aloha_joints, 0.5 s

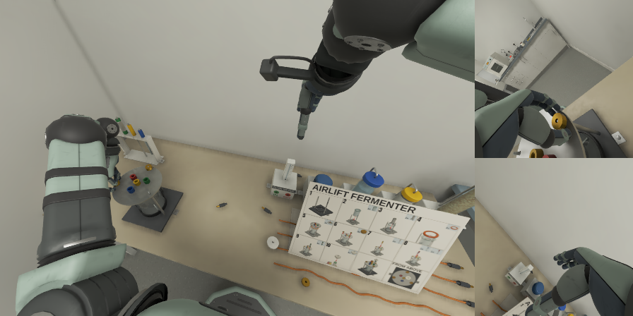R joints 158 8 68 88 74 -31 -11, 457 -23 512, 0 0 -100, 100 0 0, 81, tips 13 -10 103, 18 89 104, 3 90 105, -11 90 102. L joints 115 34 -46 54 -69 -85 -155, 353 555 197, 0 1 -100, 97 23 0, 34, tips 12 -16 104, 20 -62 105, 5 -62 105, -8 -34 55. Torso joints 745. Base. Camera 132 24 717, 65 19 -73, 28 -96 0
[2.005, 0.600, -0.802, 0.942, -1.207, -1.484, -2.711, 0.42, 0.012, -0.016, 0.104, 0.020, -0.062, 0.105, 0.005, -0.062, 0.105, -0.008, -0.034, 0.055, 2.760, 0.141, 1.193, 1.540, 1.295, -0.546, -0.199, 1.00, 0.013, -0.010, 0.103, 0.018, 0.089, 0.104, 0.003, 0.090, 0.105, -0.011, 0.090, 0.102, 0.745, 0.000, 0.000, 0.000]

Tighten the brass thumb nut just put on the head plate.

[2.324, 0.957, -0.452, 1.027, -0.562, -1.566, -2.259, 0.42, 0.013, -0.016, 0.105, 0.020, -0.062, 0.105, 0.005, -0.062, 0.105, -0.008, -0.035, 0.055, 2.760, 0.143, 1.192, 1.541, 1.295, -0.545, -0.200, 1.00, 0.013, -0.010, 0.103, 0.018, 0.089, 0.104, 0.003, 0.090, 0.105, -0.011, 0.090, 0.102, 0.745, 0.000, 0.000, 0.000]
